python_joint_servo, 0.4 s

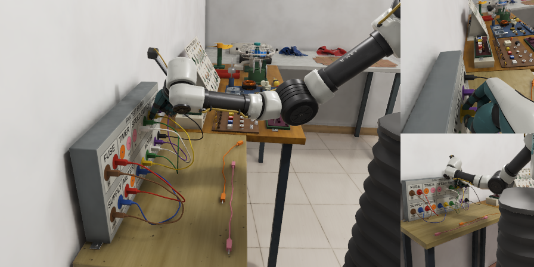R joints 33 27 67 -22 -89 137, 513 -599 176, 55 -37 -75, -69 -70 -16, 0, tips 6 40 122, 16 58 126, 7 45 63, -10 43 56, -22 41 51. Torso joints 396. Base. Camera 752 303 532, -37 -83 -42, -91 41 0
arm.servo_j([0.578, 0.477, 1.169, -0.378, -1.561, 2.386])
arm.gripper.move(0.000)
arm.move_thumb(0.006, 0.040, 0.122)
arm.move_index(0.016, 0.058, 0.126)
arm.move_middle(0.007, 0.045, 0.063)
arm.move_ring(-0.010, 0.043, 0.056)
arm.move_little(-0.022, 0.041, 0.051)
torso.move(0.396)
base.move(0.000, 0.000, 0.000)

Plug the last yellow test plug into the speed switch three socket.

arm.servo_j([0.533, 0.490, 1.238, -0.352, -1.580, 2.397])
arm.move_thumb(0.018, 0.064, 0.112)
arm.move_index(0.021, 0.028, 0.111)
arm.move_middle(0.007, 0.044, 0.064)
arm.move_little(-0.021, 0.042, 0.052)
base.move(0.000, 0.000, 0.001)
